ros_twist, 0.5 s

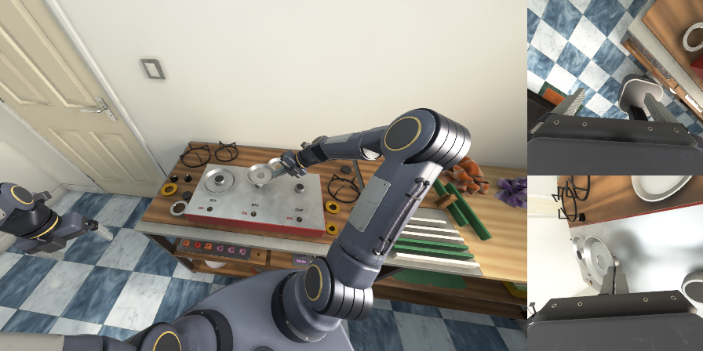R 498 -230 987, 32 62 -72, -32 -64 -69, 3. L 382 409 1028, 0 0 -100, 17 -99 0, 110. Base. Head -18 49. Camera 46 -25 1545, 62 -21 -75, -32 -95 0

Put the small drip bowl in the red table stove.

right_twist: {linear: {x: -0.046, y: 0.001, z: -0.021}, angular: {x: 0.02, y: 0.01, z: 0.03}}
right_gripper: {position: 0.000}
left_twist: {linear: {x: 0.000, y: 0.000, z: 0.000}, angular: {x: 0.00, y: 0.00, z: 0.00}}
left_gripper: {position: 0.110}
cmd_vel: {linear: {x: 0.000, y: 0.000}, angular: {z: 0.000}}
head: {pan: 0.00, tilt: 0.00}
